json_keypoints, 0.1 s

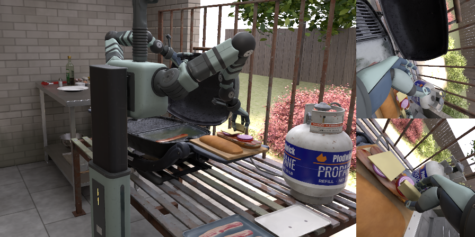R 437 -250 364, 0 0 -100, 99 -14 0, 30, tips 13 18 104, 18 58 105, 3 62 105, -10 56 102. L 466 117 658, 68 -73 1, -48 -43 77, 39, tips 12 -4 104, 13 -74 105, 6 -37 62, -8 -34 55. Base. Camera -781 -1201 772, 64 73 -24, 75 -66 2
{"right": {"points": [436.7, -250.2, 484.0, 412.5, -246.9, 363.9, 461.6, -253.8, 364.1], "thumb": [12.9, 17.9, 104.1], "index": [17.8, 58.2, 104.9], "middle": [3.5, 62.0, 104.8], "ring": [-10.4, 55.7, 102.0]}, "left": {"points": [384.2, 205.0, 656.9, 451.8, 104.4, 681.1, 480.0, 129.9, 635.7], "thumb": [12.4, -3.7, 104.5], "index": [12.7, -74.4, 105.1], "middle": [5.5, -36.7, 62.4], "ring": [-8.0, -33.8, 54.9]}, "base": [0.0, 0.0, 0.000]}

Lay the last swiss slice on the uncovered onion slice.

{"right": {"points": [446.1, -251.4, 483.3, 422.2, -248.1, 363.3, 470.8, -254.9, 363.4], "thumb": [13.1, 19.1, 104.0], "index": [17.8, 58.3, 104.9], "middle": [3.4, 61.9, 104.9], "ring": [-10.4, 55.6, 102.0]}, "left": {"points": [384.0, 203.4, 657.1, 451.6, 102.8, 681.3, 479.8, 128.3, 635.9], "thumb": [12.1, -3.5, 104.9], "index": [12.6, -74.9, 104.7], "middle": [5.5, -36.7, 61.7], "ring": [-8.0, -33.8, 55.0]}}
